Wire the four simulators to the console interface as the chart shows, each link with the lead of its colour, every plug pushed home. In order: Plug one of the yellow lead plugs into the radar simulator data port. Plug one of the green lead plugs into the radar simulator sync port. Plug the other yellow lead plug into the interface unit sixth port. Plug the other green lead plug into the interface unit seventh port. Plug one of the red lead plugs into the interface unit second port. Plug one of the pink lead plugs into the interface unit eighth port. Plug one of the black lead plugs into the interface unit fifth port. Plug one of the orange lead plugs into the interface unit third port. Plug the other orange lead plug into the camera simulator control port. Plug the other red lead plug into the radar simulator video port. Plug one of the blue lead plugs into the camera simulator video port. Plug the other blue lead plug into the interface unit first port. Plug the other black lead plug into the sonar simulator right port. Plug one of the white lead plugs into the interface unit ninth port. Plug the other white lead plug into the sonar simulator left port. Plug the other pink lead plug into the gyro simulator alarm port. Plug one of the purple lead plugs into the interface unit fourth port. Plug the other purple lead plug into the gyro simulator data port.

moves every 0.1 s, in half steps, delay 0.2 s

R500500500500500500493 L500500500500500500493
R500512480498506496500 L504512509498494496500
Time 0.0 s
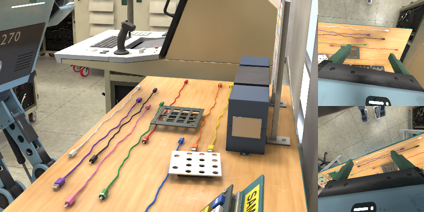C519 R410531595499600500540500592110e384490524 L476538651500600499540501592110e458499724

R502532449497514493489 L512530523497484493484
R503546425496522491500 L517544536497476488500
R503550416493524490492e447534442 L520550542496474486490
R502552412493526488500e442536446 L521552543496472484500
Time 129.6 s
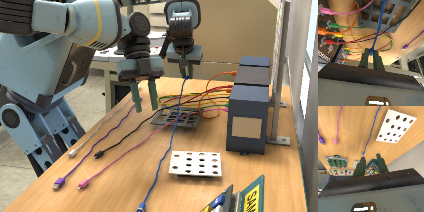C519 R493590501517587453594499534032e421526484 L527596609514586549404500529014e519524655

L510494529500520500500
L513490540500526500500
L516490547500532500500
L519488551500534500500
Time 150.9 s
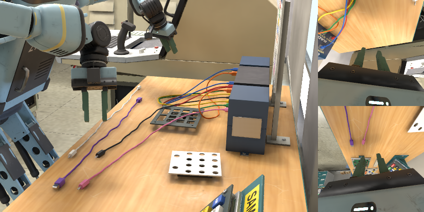C519 R461596499502586450600500505033e413525473 L514590684539586533435500576032e461527734

R502526570502534499500
R502528570500534500500
R499534568500534500500
R500536562502534499500
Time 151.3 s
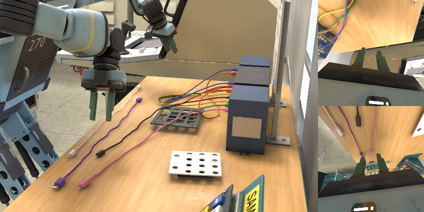C519 R462602514489586451598500479033e429528483 L514590684539586533435500576032e461526734

R497556544502528499500
R494572524500520500500
R493566506
R494548493
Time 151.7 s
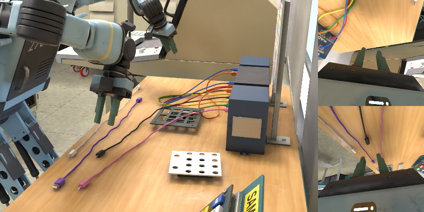C519 R461615526477586455589500455033e437537490 L514590684539586533435500576032e461526734

R496526493
hold
hold
R499518496502500499497
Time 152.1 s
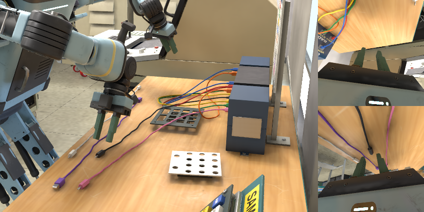C519 R460621525477586455589500455033e437540490 L514590684539586533435500576032e461526734

R497536490e499512498
R495540487500498500500
R495534489
R496520493
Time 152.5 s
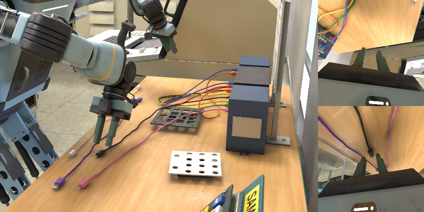C519 R460626524477587456589500455030e437543490 L514590684539586533435500576032e461527734

R499508496
hold
R500500500500500500470
hold
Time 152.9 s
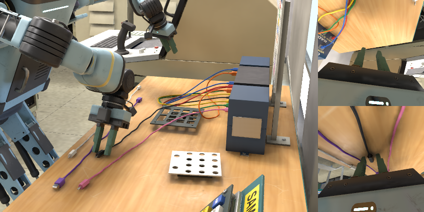C519 R459630522478587456589500455030e437544490 L514590684539586533435500576032e461527734

hold
hold
hold
hold
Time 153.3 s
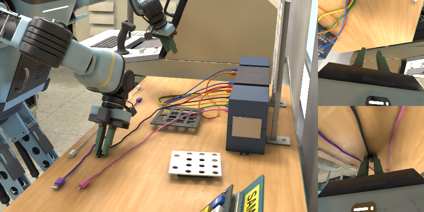C519 R459630522478587456590500455015e436544490 L514590684539586533435500576032e461527734

R503476503500494500500
R508448508500486500500
R515424511499480498500
R522410513500474500500
R535412514500468500500
